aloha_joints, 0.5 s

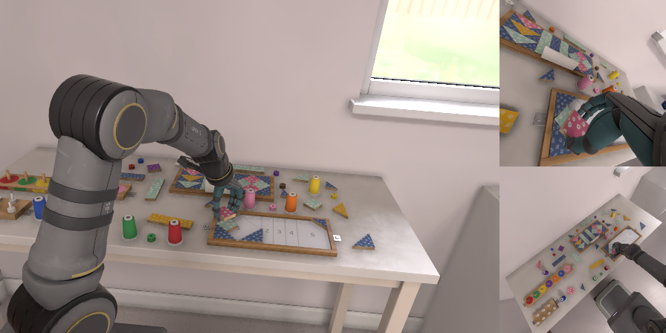R joints 35 13 16 111 -24 31 35, 470 -167 71, -12 9 -99, 78 -61 -15, 39, tips 13 12 105, 20 64 105, 6 64 105. Torso joints 452. Base. Camera -241 -233 567, 89 2 -46, 5 -100 7
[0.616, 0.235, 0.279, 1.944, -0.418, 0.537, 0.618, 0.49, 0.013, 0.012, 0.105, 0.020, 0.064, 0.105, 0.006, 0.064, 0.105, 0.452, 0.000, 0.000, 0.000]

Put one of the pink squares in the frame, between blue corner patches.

[0.611, 0.336, 0.185, 1.916, -0.484, 0.490, 0.722, 0.30, 0.013, 0.015, 0.104, 0.020, 0.062, 0.105, 0.005, 0.063, 0.105, 0.452, 0.000, 0.000, 0.000]
